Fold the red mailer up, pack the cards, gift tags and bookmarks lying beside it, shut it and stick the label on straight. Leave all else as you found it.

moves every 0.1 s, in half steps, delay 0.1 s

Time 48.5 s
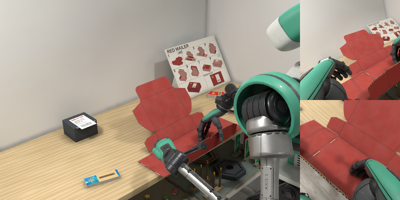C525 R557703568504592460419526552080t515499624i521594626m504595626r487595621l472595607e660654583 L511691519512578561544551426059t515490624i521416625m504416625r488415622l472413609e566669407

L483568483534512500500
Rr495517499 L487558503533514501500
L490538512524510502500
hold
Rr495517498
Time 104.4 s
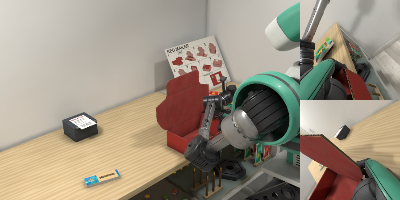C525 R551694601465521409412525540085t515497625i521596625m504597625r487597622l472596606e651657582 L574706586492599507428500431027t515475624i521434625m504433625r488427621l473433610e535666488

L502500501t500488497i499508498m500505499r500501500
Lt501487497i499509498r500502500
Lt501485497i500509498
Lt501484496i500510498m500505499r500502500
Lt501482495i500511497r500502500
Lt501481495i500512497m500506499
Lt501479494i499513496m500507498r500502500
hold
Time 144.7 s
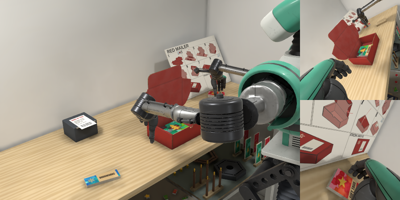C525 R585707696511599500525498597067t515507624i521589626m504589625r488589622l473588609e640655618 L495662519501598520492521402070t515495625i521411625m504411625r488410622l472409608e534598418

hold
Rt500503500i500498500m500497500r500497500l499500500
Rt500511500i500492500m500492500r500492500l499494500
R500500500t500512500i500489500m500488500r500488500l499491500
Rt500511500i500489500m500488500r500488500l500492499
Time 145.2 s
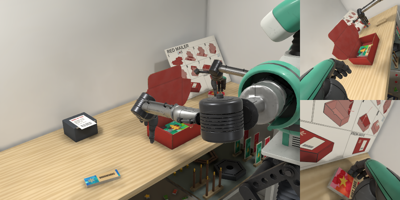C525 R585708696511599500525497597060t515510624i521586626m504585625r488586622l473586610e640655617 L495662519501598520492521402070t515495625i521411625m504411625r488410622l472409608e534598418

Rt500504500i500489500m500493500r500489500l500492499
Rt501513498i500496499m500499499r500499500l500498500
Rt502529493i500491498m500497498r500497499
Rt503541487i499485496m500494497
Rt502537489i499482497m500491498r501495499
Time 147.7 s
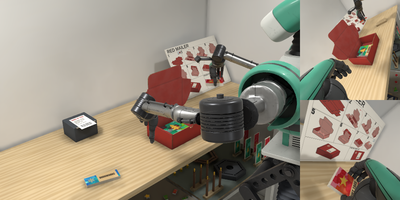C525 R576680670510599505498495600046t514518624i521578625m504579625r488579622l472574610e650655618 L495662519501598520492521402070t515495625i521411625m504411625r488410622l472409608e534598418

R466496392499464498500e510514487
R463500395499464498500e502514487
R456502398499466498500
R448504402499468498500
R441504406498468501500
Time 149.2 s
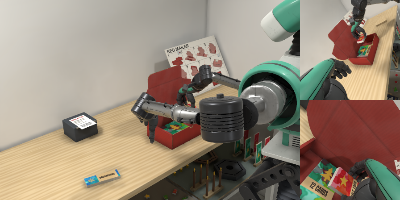C525 R531682599507599509435498576046t514518624i521578626m505579625r488578621l472574610e621664601 L495662519501598520492520402070t515495625i521411625m504411625r488410622l472409608e534598418

hold
Rt504537488
R503498503
R501504502
R498532501
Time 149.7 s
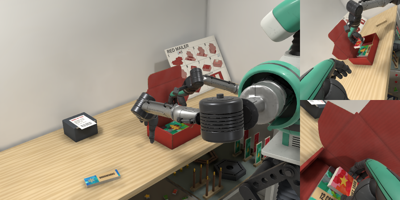C525 R524683596506599509435497576046t515518624i521578626m505579625r488578621l472574610e615663598 L495662519501598520492520402070t515495625i521411625m504411625r488410622l472409608e534598418

R498564501
R500582500e519518494
R500580500
R500560500
R500536500t501529492i499484497m500490497r500497500
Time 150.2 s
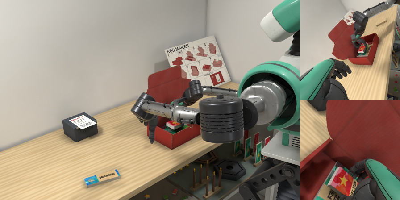C525 R523698596506599509435498576046t516518624i521578626m505579625r488578621l472574610e618666597 L495662519501598520492521402070t515495625i521411625m504411625r488410622l472409608e534598418

R502516499t500510498i500494499m500497499r500499500
R502506499t500499500i500501500m500501500r500501500l500501500
Rt500499500i500501500m500501500r500501500l500502500
Rt500499500i500502500m500502500r500502500l500503500
Rt500499500i500502500m500503500r500502500l500503500
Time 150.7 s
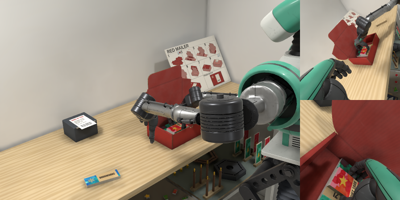C525 R523703596506599509435497576050t516515624i521580626m504580625r488579621l472576610e619667596 L495662519501598521492521402070t515495625i521411625m504411625r488410622l472409608e534598418

Rt500494500i500506500m500505500r500506500l500507500
Rt500488500i500509500m500508500r500509500l500512500
Rt500492500i500506500m500506500r500507500
Rt500497500i500501500m500502500r500502500
hold
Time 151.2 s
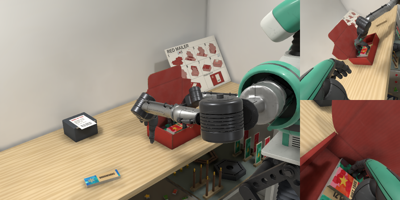C525 R523704596506599509435497576068t515505624i521588626m504588625r487588621l472589609e619667596 L495662519501598521492521402070t515495625i521411625m504411625r488410622l472409608e534598418

Rr500499500
R500498500
R500486500
R500468500
R500442500
R502420499
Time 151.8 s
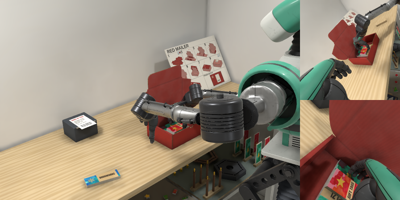C525 R523699596506599509435497576066t515506624i521587626m504588625r488587621l473588610e619667596 L495662519501598520492521402070t515495625i521411625m504411625r488410622l472409608e534598418

R500406500
R500410500e475472514
R500442500e482478513
hold
hold
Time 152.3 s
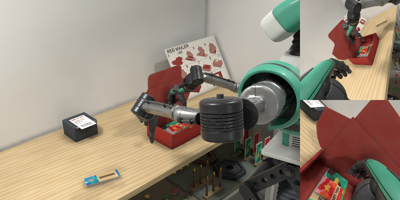C525 R523680596506599509435497576066t515506624i521587626m504588625r488587621l473588610e614661599 L495662519501598521492521402070t515495625i521411625m504411625r488410622l472409608e534598418

R500500500
R503494500500496500500 L494502500
R516474507498484504500 L469520497494492502500
R533452514497470505500 L438538495488484502500
R553452526496462508500 L422548495487478503500
R568464534496462508500 L419550498488476505500
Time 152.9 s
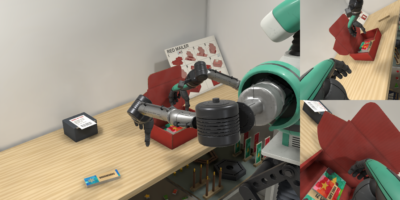C525 R527675597503600508427497568066t515506624i521587626m504588625r488587621l473588610e618661603 L489666518500599517497517401070t515495625i521411625m504411625r488410622l472409608e531602420

R579474541496462508500 L419548498490476503500
R584478544495460507500 L418546499491474505500
R589482546497460505500 L415544499492474506500
R591482549498460507500 L415542499492474506500
R592484550498460507500 L415542499494474505500
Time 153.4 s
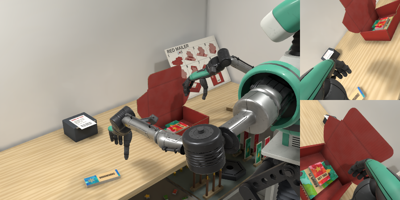C525 R546668608494600504408492539066t515507624i521587626m504588625r488587621l473588610e646661614 L467679517495600507519508402070t515495625i521411625m504411625r488410622l472409608e526623426

R595484553497460505500 L418544499494474505500
R596486555497460505500 L429558500492476506500
R595486556498462507500 L446564501491478508500
R592488556501462507500 L472544501
R592490556501460507500e572478468 L490516501
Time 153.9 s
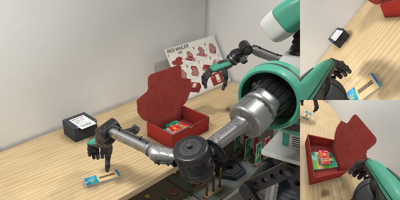C525 R570665621486599499401486505066t515506624i521587626m504588625r487587621l473588610e680647616 L448693516491600499539503408070t515495625i521411625m504411625r488410622l472409608e522637437

R589492556499460508500 L497500500
R582494554499464508500 L500500500500500503500
R554498536498478504500
hold
R503502503499498498500
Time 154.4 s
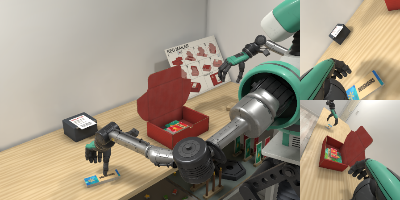C525 R589662634479598495406478475066t515506624i521587626m504588625r487587621l473588610e691647609 L447695516489599498541503409070t515495625i521411625m504411625r488410622l472409608e522638438

hold
L500498500
hold
hold
R501500502
hold
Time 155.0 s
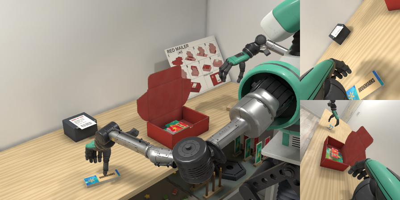C525 R590663635480598494406479474066t515506624i521587626m504588625r487587621l473588610e691647609 L447695516489599498541503409070t515495625i521411625m504411625r488410622l472409608e522638438

hold
hold
L500532500
L500562500t500499500i500503500m500503500r500503500l500502501e502518512
L501558502t500496500i500505500m500505500r500505500l500505501
L499530498
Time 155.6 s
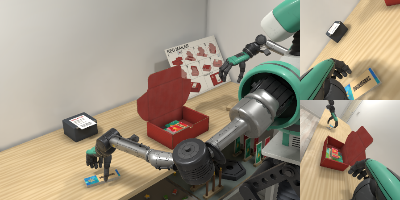C525 R590663635480598494406479474066t515506624i521587626m504588625r487587621l473588610e691647609 L447703516490599498541502409068t515495625i521412625m504412625r488412622l473410609e522640439

L500518500
L502516499t500498500i500502500
Lt501491500i500505500m500503500
Lt500501500i500501500m500501500
L500500500t500501500i500499500
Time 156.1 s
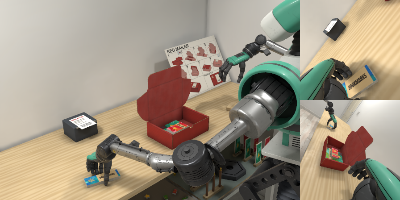C525 R590663635480598494406479474066t515506624i521587626m504588625r487587621l473588610e691647609 L447707516489599498541503409055t515488625i521418625m504417625r488415622l473414609e522642440

Lt500498500i500504500m500505500r500505500l500505500
Lt500490500i500511500m500511500r500511500l500510500
Lt500489500i500512500m500512500r500512500l500510500
Lt500489500i500511500m500511500r500512500l500510500
Lt500500499i500501500m500500499r500506500
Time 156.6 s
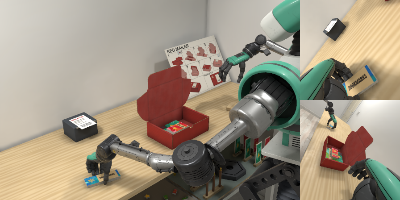C525 R590663635480598494406479474066t515506624i521587626m504588625r487587621l473588610e691647609 L447707516489599498541503409042t515483625i521426626m504426626r488426622l473424610e522642440

Lt501485497i500507498m500502498r500504500
Lt502470491i500513496m500506497r500503499
Lt503461487i500519494m500510497r500505499
Li499520495
Lt502463488i499523494m501512497r500505499l500502500
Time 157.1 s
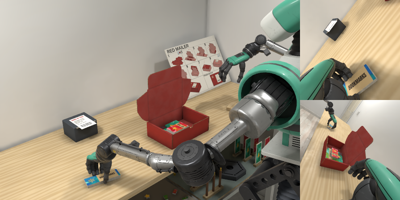C525 R590663635480598494406479474066t515507624i521587626m504588625r487587621l473588610e691647609 L447707516489599498541503409039t516480624i521426625m504426625r488430622l473429610e522642440

L500494500
L500484500
L500464500t502463487
L500442500
L500430500
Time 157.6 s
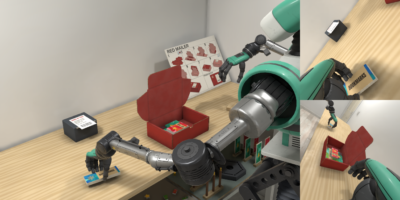C525 R590663635480598494406479474066t515507624i521587626m504588625r487587621l473588610e691647609 L447702516489599498541503409039t516480624i521427625m504427625r487431621l473431610e522641439

L501426502
L501442502
L500470500
hold
hold
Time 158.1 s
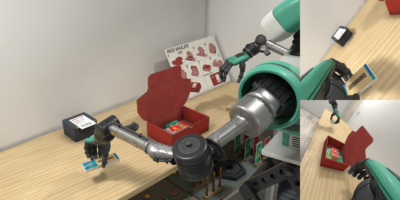C525 R590663635480598494406479474066t515507624i521587626m504588625r487587621l473588610e691647609 L447689516489599498541502409039t516480624i521427625m504427625r487431621l473431610e521636437

Lt501464488
hold
L514486514
L540464537500498500500
L563458559500496500500
L578474570500496500500
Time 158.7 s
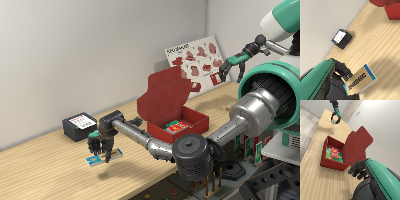C525 R590663634480598494406479474066t515507624i521587626m504588625r487587621l473588610e691647609 L452685521489599498541503409039t516480624i521427625m504427625r487431621l473431610e521635436

L582492575500496500500
L582500575500494500500
L580500576500494500500t500465488i500522494
L582500578500494500500
L582498578500494500500
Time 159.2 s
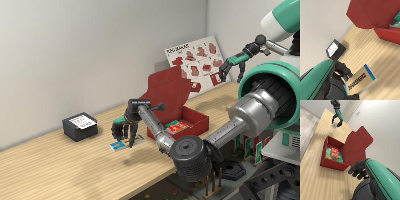C525 R590663635480598494406479474066t515506624i521587626m504588625r487587621l473588610e691647609 L473683541489599497546502411039t515480624i521427625m504427625r487431622l473431610e520639440

L582496575500492500500e493532553
L582494575500492500500
L582494575500492500500
L582494575500490500500
L582494575500490500500
